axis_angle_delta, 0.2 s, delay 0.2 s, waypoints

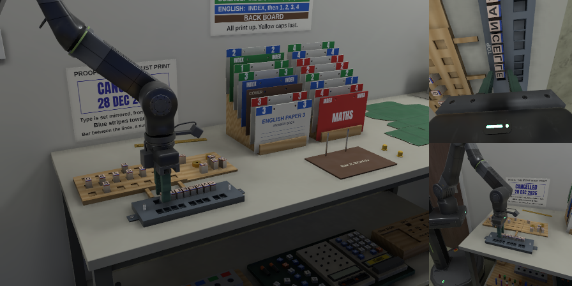R 469 -357 886, 0 0 -100, -40 -92 0, 31. Base. Camera -112 -1001 1343, 72 60 -36, 64 -77 0

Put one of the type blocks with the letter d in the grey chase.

position: -0.3 0.4 1.5; rotation: -0.49 0.57 -0.66 0.4
